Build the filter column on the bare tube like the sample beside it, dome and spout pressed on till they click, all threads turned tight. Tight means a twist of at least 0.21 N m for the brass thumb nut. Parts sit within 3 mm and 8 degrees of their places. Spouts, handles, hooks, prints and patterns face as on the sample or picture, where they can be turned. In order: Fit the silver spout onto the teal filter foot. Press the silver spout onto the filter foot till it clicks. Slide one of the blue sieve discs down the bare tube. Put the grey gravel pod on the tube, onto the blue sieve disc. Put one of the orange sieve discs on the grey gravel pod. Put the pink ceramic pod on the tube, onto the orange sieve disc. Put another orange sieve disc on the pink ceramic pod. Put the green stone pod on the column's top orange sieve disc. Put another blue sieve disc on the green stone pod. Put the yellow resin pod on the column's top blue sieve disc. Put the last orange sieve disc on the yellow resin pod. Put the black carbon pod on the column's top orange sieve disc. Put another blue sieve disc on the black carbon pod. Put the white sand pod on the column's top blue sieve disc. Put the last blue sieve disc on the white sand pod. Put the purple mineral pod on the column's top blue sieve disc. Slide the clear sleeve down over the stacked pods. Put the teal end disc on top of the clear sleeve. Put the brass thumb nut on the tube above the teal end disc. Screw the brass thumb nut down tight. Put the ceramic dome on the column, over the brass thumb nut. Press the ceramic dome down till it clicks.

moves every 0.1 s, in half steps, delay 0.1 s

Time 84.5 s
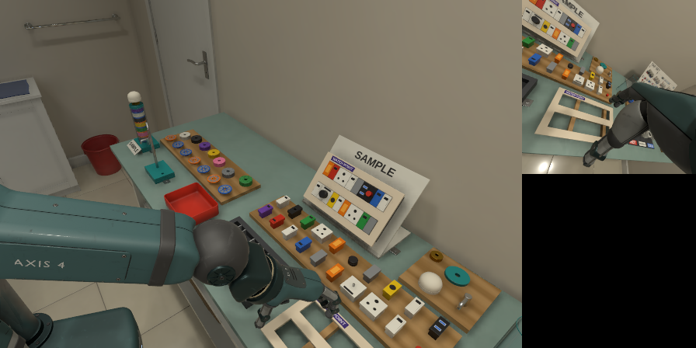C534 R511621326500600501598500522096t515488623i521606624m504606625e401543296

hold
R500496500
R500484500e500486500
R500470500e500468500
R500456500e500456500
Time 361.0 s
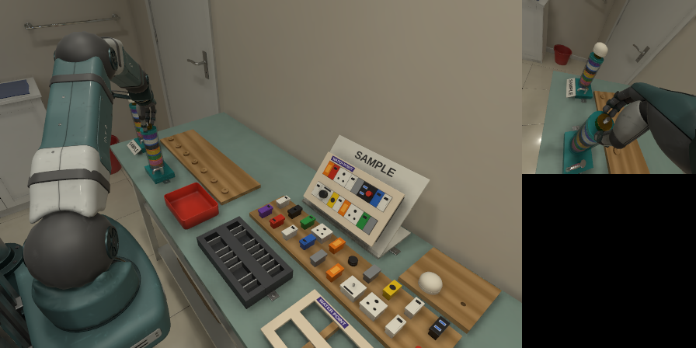C534 R396624511484599501506500600039t514520624i524573625m506574624e418537401

Rm500501501
Rm500497499
Rt501505500i499499500
Rt501509499i499497500m500496499
R500500500502492494500t501507499
R498500499503480486500m500498500
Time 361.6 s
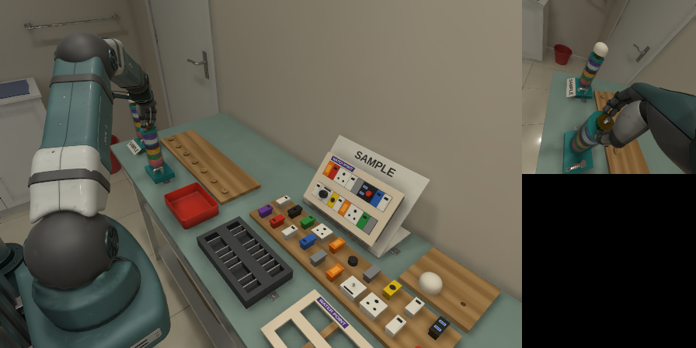C534 R396624511484599501506500600038t515521624i523572625m506576625e418537401

R496500499505472481500t499495500i501503500
R496500499507468477500t499494501m501498500
R496500499507468477500t498494501
R494500498505468476500t499495501
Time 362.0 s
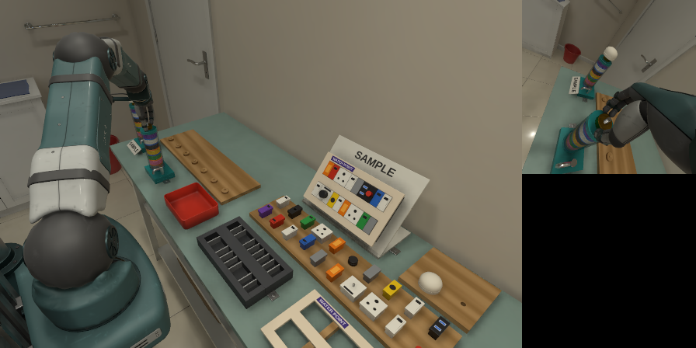C534 R395624511496600502488497599037t516522624i524573625m506574625e418537401

R494500498505466476500t499498500
R496500499507466475500t500501500
R496500499507468477500m500501500
R497500497507470477500
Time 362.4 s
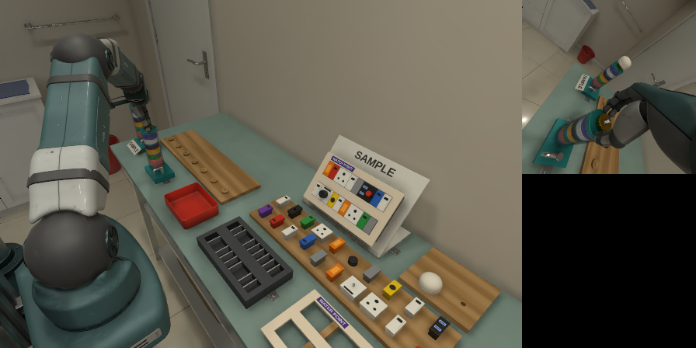C534 R395624511515599508462498592040t515518625i524574625m507573625e416537401

R497500497504476482500
R499498497504488491500
hold
R500500500500500500500
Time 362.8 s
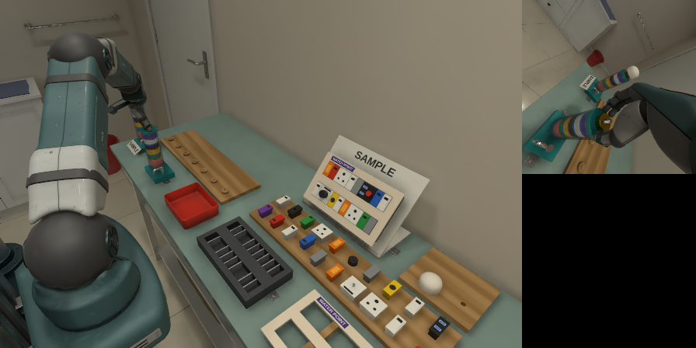C534 R395624511523596514449500586040t515519625i524574625m507574625e416537401

Rt500513500i500489500m499488500
hold
Rt500512500i500498500m500488500
Rt501507498i499496499m500501499
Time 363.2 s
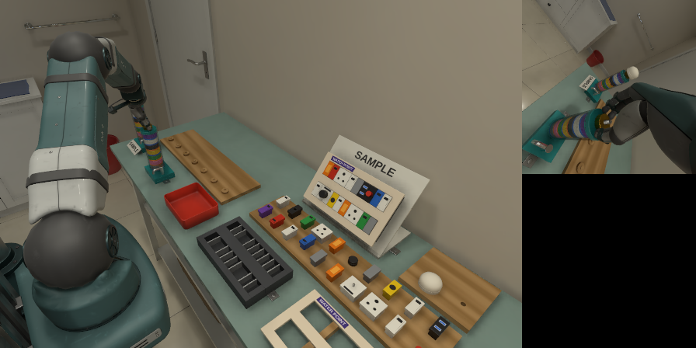C534 R395623511523596514449500586029t515524625i525571626m506566626e416537401

R502502501497506503500t501508497m500501498
R504502501494516511500t501509497i499495499m500499498
R503502503492524516500t501512497i499492498m500495498
R505502504491528518500
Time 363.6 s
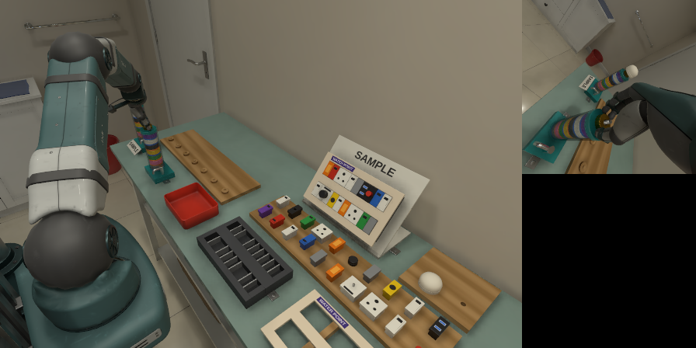C534 R395623511520597511453500588029t515525625i525571626m506567625e416537401

R506502502491528518500t503514497i499492499m500494499
R506502502493528519500
R506502502493528519500t504515496i499496499m500494498
R506502502495528519500t504516496i499495499m499493498
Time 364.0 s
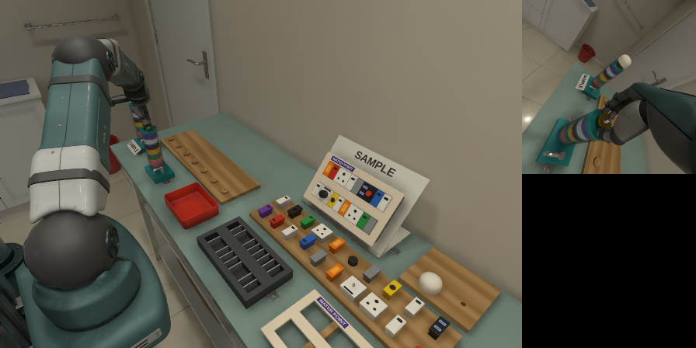C534 R395624511508600503471500596024t513527624i524566625m507566625e417538402

R504502501497528520500
R504502501497528520500t505517495i499494498m499493497
R504504501497528518500t505518495m500492497
R504504501499526519500t506519494i499493498
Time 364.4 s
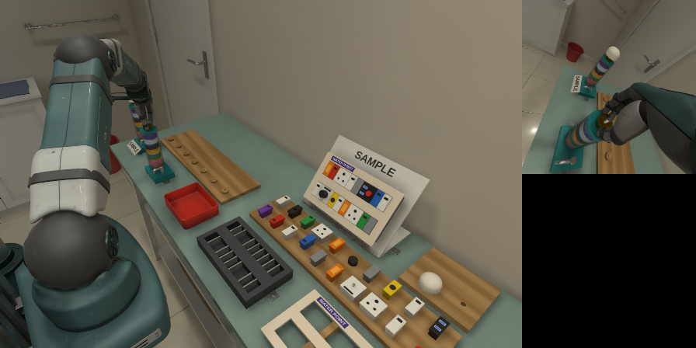C534 R395624511495600499491500600024t513527624i524566625m506566625e418538402

R504502501501522515500t506520494m500492497
Rt506521494i498492498m500491497
Rt507522493
hold
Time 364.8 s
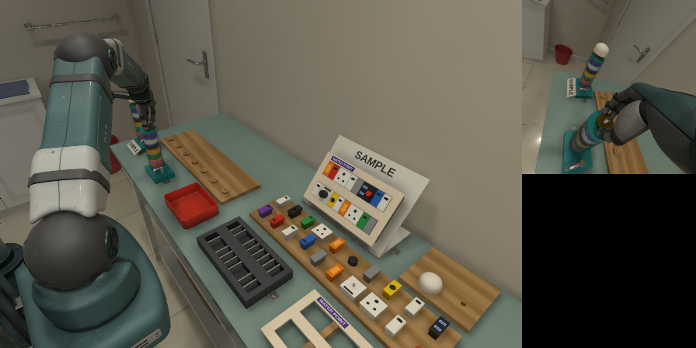C534 R396624511484599501505500600023t512527624i524565625m506566624e418537401

Rt508524492i498491497m499490497
Rt504512497i499495498m500495498
Rt500499500i500499500m500499500
Rt500498500i500502500m500502500
Rt500496500i500505500m500504500
Rt501494500i500508500m500508501
Rt503494500m500509501
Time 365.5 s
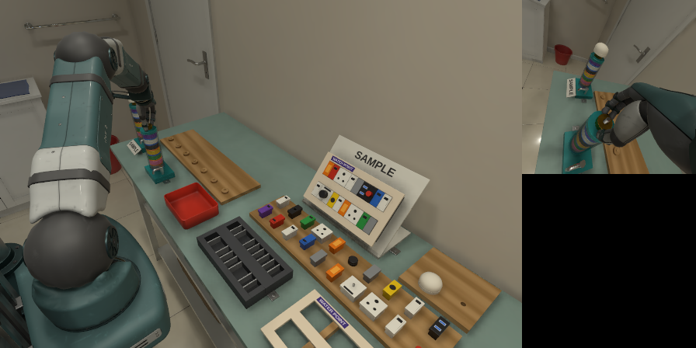C534 R396624511484599501505500600030t512524624i524569625m506568624e418537401

Rt504495500m500509501
Rt502498500m500508501
Rt501501500m500506501
Rm500499501
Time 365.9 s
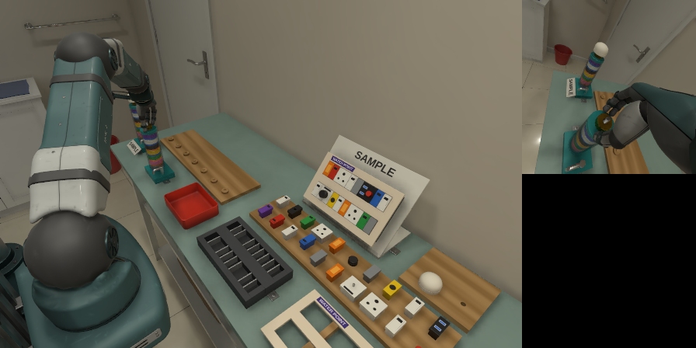C534 R396624511484599501505500600042t515518624i524574625m506578625e418537401

Rm500496500
hold
Rm500497500
R498500499501494496500
R498500499502482488500t500505499i499498500m500497499
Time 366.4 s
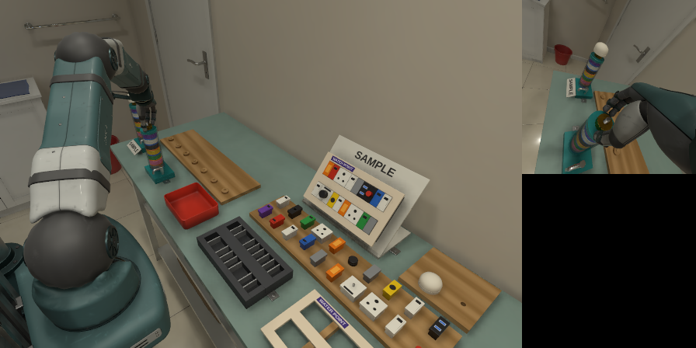C534 R396624511484599501505500600040t515520624i524574625m506576625e418537401

R496500499505472481500t500506499
R496500499507468477500
R496500499507468477500t500505500i500498500m500498500
R496500499505466476500t499495501i500502500m500501501
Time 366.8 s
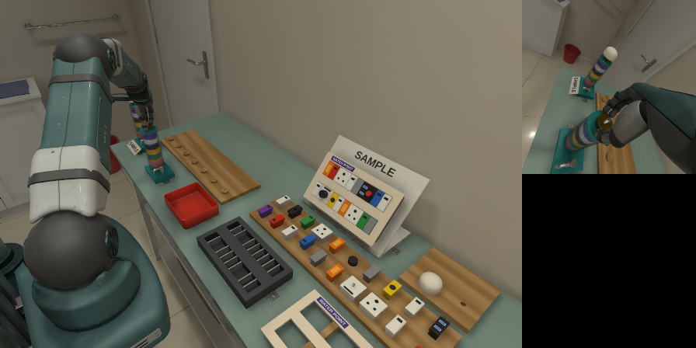C534 R395624511498600503485497599033t516524623i523572625m506573624e417537401

R496500499505466476500t499494501
R496502499507466477500t499493501
R497502497507468477500t499494501
R497500497507468477500t500499500
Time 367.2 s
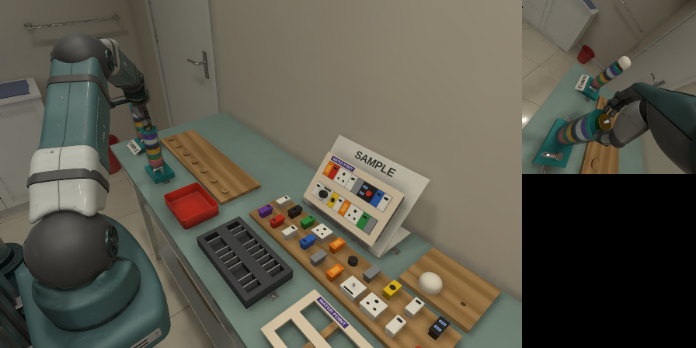C534 R395624511513599507465498593039t515520624i523574625m506574625e417537401

R496498499504476482500t500501500
R498500499504488491500t500502500
R498500499
R500500500500500500500
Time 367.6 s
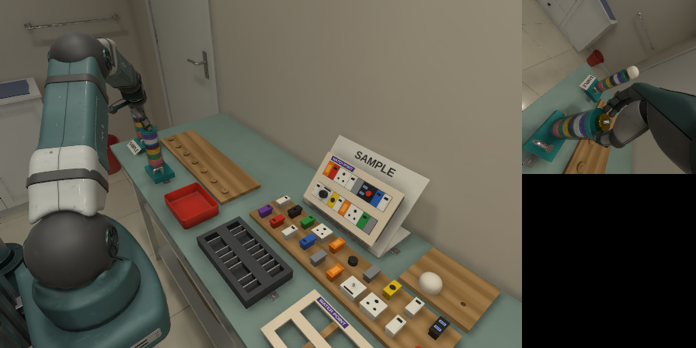C534 R395624511523596514449500586040t515519625i523574625m506574625e416537401

Rt500513500i500489501m500488500
hold
R501500498i500495500m500488500
Rt501507498i500496498m500501499
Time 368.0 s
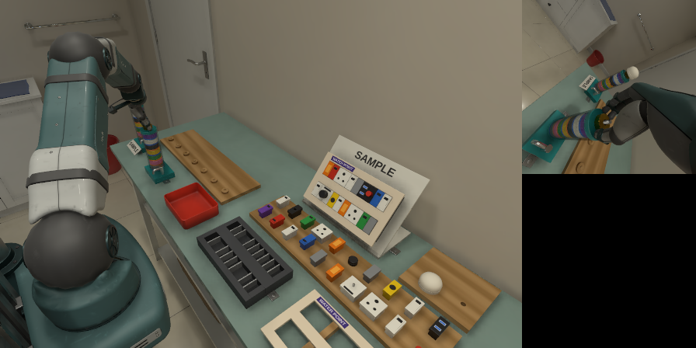C534 R395623511523596514449500586029t515524626i524571627m506565626e416537401

Rt501508497
Rt501509497i499495498m500501498
R502502501497506503500m500498498
R502502501494516511500t501510498i499493499
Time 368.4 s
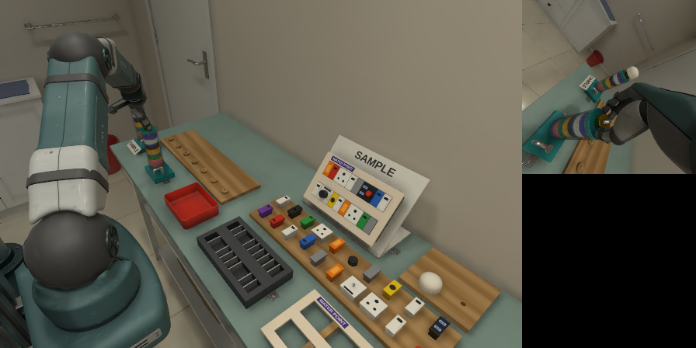C534 R395624511523596514449500586029t515525625i524572626m506567625e416537401

R503502503492524516500
R506500502491528518500t503513497i499491499m500496499
R507502503491528518500t505515496i499491498m500495499
R506502502491528518500t506516496m500494499
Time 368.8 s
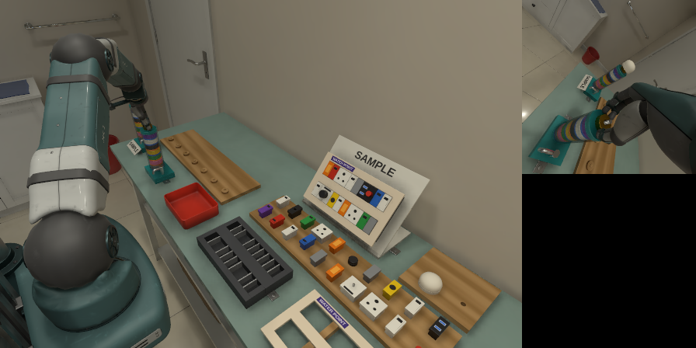C534 R395624511515599507462499593028t512525624i524570625m506566624e416538401

R506502502493528519500t506517496m500492498
R506502502495528519500t507518495
R504502501497528520500
R504502501497528520500t507520494i499495499m499491497
